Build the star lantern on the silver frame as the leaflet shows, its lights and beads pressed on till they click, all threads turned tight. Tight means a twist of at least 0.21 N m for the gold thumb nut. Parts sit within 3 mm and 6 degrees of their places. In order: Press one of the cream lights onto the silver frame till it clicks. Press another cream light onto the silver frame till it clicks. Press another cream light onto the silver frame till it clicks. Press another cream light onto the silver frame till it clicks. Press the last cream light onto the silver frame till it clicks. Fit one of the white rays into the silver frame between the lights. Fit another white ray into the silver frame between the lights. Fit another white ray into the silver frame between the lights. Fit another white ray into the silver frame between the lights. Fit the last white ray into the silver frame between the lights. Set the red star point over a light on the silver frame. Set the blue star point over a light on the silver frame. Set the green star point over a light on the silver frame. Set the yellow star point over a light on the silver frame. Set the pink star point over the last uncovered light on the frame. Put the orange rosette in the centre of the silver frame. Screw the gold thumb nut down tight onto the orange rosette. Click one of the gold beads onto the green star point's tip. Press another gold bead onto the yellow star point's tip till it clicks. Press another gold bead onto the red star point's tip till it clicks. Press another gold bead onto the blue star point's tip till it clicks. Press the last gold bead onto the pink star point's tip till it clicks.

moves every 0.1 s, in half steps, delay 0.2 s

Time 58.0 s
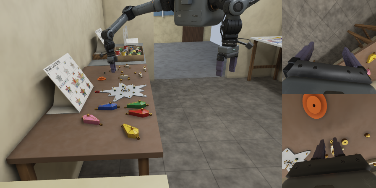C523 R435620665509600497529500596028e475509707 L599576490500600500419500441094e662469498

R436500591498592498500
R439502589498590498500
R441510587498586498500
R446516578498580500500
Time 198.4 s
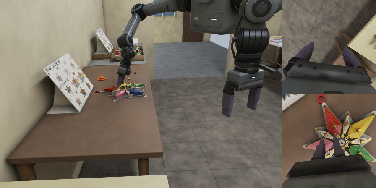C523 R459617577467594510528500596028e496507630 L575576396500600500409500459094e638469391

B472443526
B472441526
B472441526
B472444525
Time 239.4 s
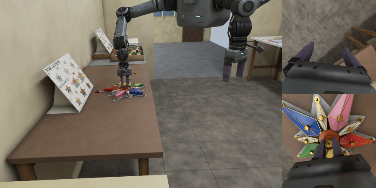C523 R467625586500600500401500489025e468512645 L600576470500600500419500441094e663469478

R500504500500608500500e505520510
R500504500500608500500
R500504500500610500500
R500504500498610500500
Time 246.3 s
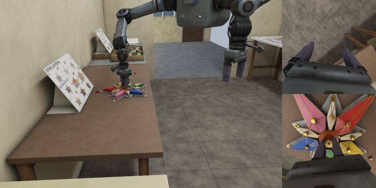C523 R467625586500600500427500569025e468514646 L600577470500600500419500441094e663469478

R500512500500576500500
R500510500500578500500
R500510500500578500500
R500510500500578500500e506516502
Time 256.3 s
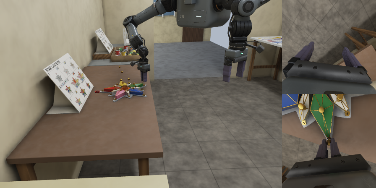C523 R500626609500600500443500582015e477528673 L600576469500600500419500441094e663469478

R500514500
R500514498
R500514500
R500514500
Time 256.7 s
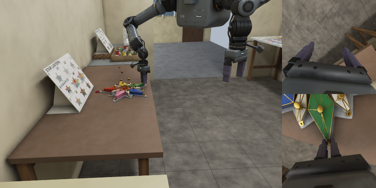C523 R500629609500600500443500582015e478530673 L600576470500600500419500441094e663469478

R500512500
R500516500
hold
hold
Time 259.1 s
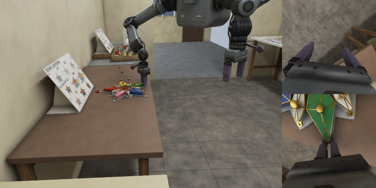C523 R500631609500600500443500582029e478530672 L600576470500600500419500441094e663469478

hold
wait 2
R500484502
R500468502
R491456509
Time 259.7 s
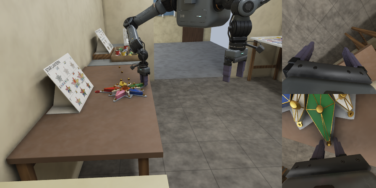C523 R501630609500600500443500582032e478529673 L600576469500600500419500441094e663469478

R482454523
R460470551
R438490577
R425498592
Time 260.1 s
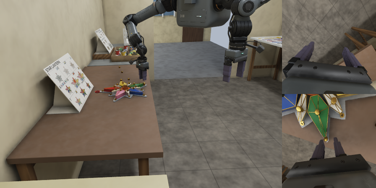C523 R496621615500600500443500582032e478523680 L600576469500600500419500441094e663469478

R420500596
R420506598
R427512593
R445518568
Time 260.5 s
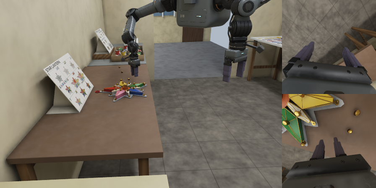C523 R478622636501600500443500582032e484512698 L600576470500600500419500441094e663469478

R465520543
R484514521
hold
hold
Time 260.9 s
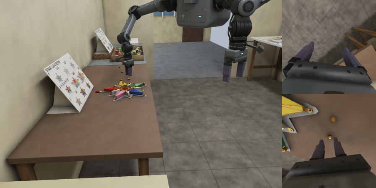C523 R470625647501600500443500582032e487509702 L600576469500600500419500441094e663469478

hold
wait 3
R498508498
R498516498
R500528500
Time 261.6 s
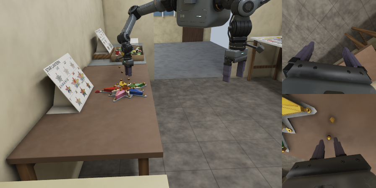C523 R470626647500600500443500582032e487510702 L600576470500600500419500441094e663469478

R500536502
R500530500
R498520498
hold
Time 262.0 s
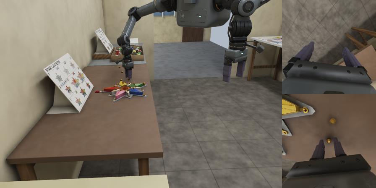C523 R469631647501600500443500582032e486512700 L600576470500600500419500441094e663469478

R500502500
R500500500500500502468
hold
hold
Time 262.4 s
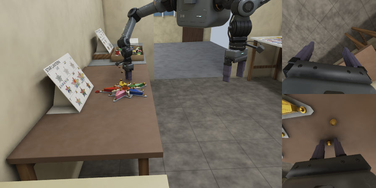C523 R469634647500600500443500582032e486514699 L600576470500600500419500441094e663469478

hold
hold
hold
hold
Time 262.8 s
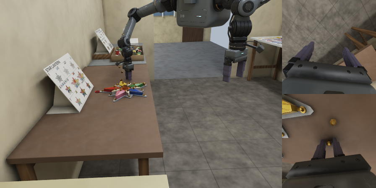C523 R469634647500600500443499582016e486514699 L600576469500600500419500441094e663469478

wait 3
R500484500
R500466498498498500500
R495452492500486500500
R487446483500470498500
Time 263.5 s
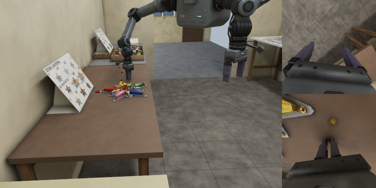C523 R469633647500600500443500582015e486513700 L600576469500600500419500441094e663469478

R477462464500442498500e482494479
R468484449500418500500e471506460
R463494439500404500500
R463500439502402500500
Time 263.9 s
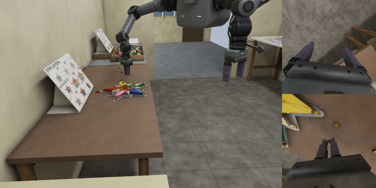C523 R465622641500600499418500558015e483510697 L600577470500600500419500441094e663469478

R464504443500408502500
R470506451500420502500
R480514470500446500500
R489518483500472500500
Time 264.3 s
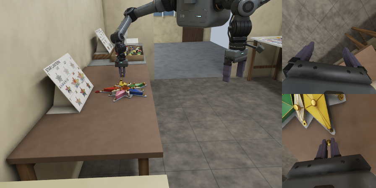C523 R457622628500600500401500490015e477514686 L600576469500600500419500441094e663469478

R496514494
hold
R500500502500500500500
hold
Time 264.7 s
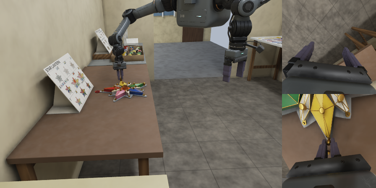C523 R455625624500600500404500471015e476515683 L600576469500600500419500441094e663469478

hold
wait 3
R498502500
R498510500
R500518500
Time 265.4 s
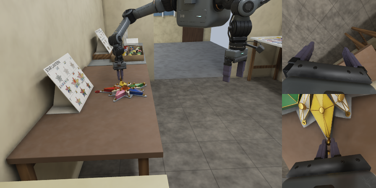C523 R455625625500600500404500471015e476515683 L600576469500600500419500441094e663469478

R502518500
R500514500
R500514500
R500514498
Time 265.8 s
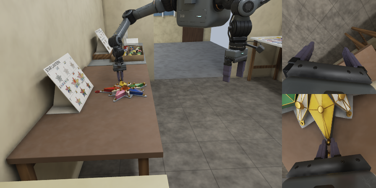C523 R455628625500600500404500471015e476517682 L600576469500600500419500441094e663469478

R500514500
R500512500
R500514500
R500514500
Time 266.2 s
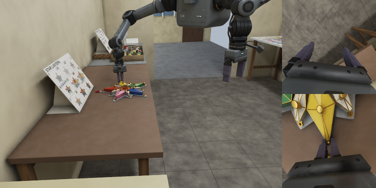C523 R455631625500600500404500471015e476518681 L600576470500600500419500441094e663469478

R500514500
hold
hold
hold
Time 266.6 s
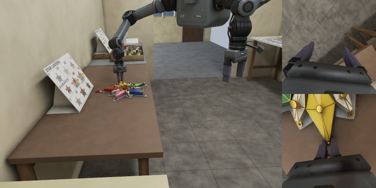C523 R455632625500600500404500471015e476518680 L600577470500600500419500441094e663469478

R500508500
R500506500
R500500500
R500496500
R500492500
R500490500
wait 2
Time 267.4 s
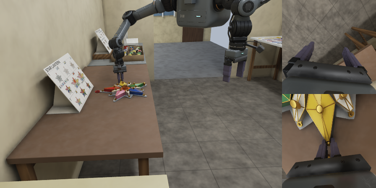C523 R455631625500600500404500471015e476518681 L600576469500600500419500441094e663469478

hold
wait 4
R498504500
R498508500500500500517
hold
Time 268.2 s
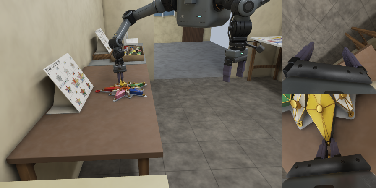C523 R455631625500600500404500471015e476518681 L600576469500600500419500441094e663469478

hold
hold
hold
hold
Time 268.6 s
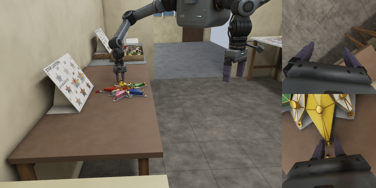C523 R455631625500600500404500471032e476518681 L600576469500600500419500441094e663469478

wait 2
R500488500
R500474502
R500458506500504500500
R501448516500512500500
R497460542500534500500
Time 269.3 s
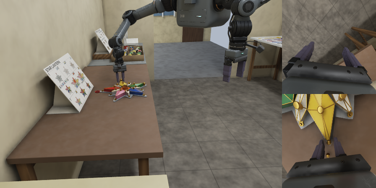C523 R455629625500600500404500471032e476517682 L600576469500600500419500441094e663469478

R495478568500556500500
R497492592500572498500
R496498604498584500500
R493500610500590500500
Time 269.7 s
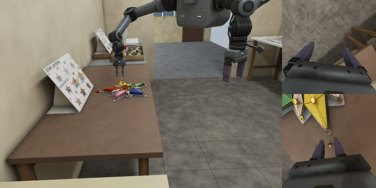C523 R455620636500600500400500503032e481510695 L600576469500600500419500441094e663469478

R495500610500590500500
R494500608500588500500
R495500610500588500500
R494500608500590500500
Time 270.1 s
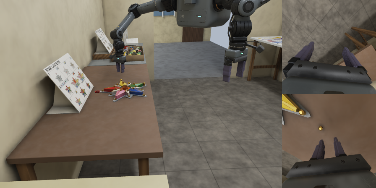C523 R453620661500600500425500566032e490503708 L600576469500600500419500441094e663469478

R496504608500590500500
R494514604500584500500
R495524594500576500500
R497524568500556500500
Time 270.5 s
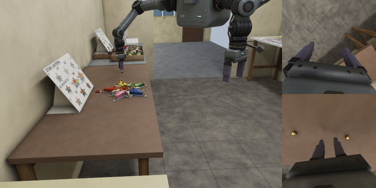C523 R452620685500600500484500599032e496497714 L600576470500600500419500441094e663469478

R499520542500534500500
R499512518500516502500
hold
R500500500
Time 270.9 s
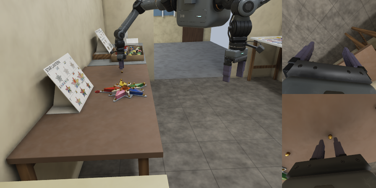C523 R451625698500600500521500598032e497498714 L600576469500600500419500441094e663469478

hold
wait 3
R500506500
R500516500
R500528500
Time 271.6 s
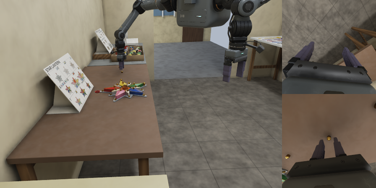C523 R451625698499600500522500598032e497498714 L600576469500600500419500441094e663469478

R500536500
R500530500
R500518500
R500508502
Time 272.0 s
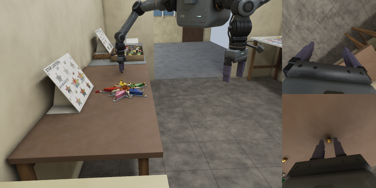C523 R452632698500600500522500598032e494502712 L600576469500600500419500441094e663469478

R500504500
hold
R500500500500502500468
hold
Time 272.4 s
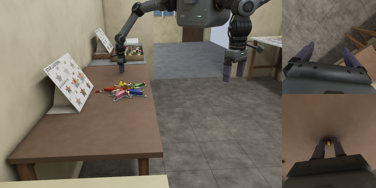C523 R451634698500600500522500598032e494503711 L600576470500600500419500441094e663469478

hold
hold
hold
hold
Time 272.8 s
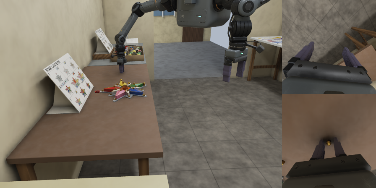C523 R451634699500600500522500597032e494503711 L600576469500600500419500441094e663469478

hold
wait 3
R500486500
R498468496500502500500
R495448484500512500500
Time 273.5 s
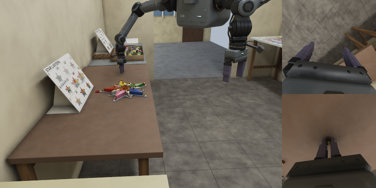C523 R451633698500600500522500597015e494502712 L600576469500600500419500441094e663469478

R491436461500528498500
R484448429500554498500
R478470398500576500500
R475488382500586500500
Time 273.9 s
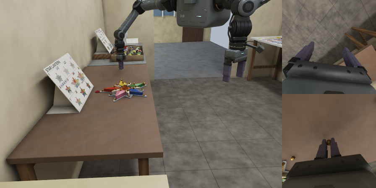C523 R450622692500600500539500592015e496498714 L600576470500600500419500441094e663469478

R473496380500590498500
R473500380500592498500
R473500380500592500500
R473500378500592500500
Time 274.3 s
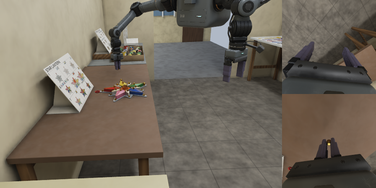C523 R445619670500600500583500556015e490504707 L600576470500600500419500441094e663469478

R473500380500592500500e458544421
R473500378500592500500e459536413
R473500380500592500500e465538407
R473500380500592500500
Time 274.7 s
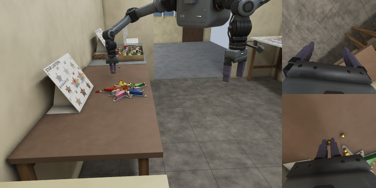C523 R438619639500600500598500480015e478516687 L600576469500600500419500441094e663469478

R473502380500592500500
R473502378500592500500
R473502380500590500500
R476514390500584502500
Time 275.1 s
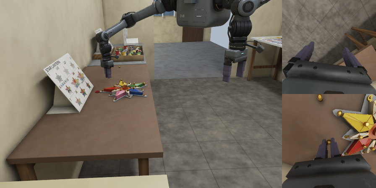C523 R432619612500600500561500421015e473525662 L600576470500600500419500441094e663469478

R479524406500574502500
R487528439500548500500
R493524467500524500500
R495514490500510502500
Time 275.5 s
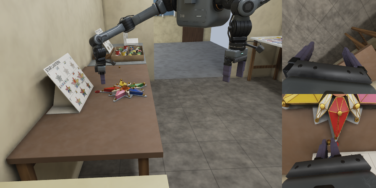C523 R428622591500600500510500401015e474528642 L600576469500600500419500441094e663469478

hold
hold
R500500502500500500500
hold
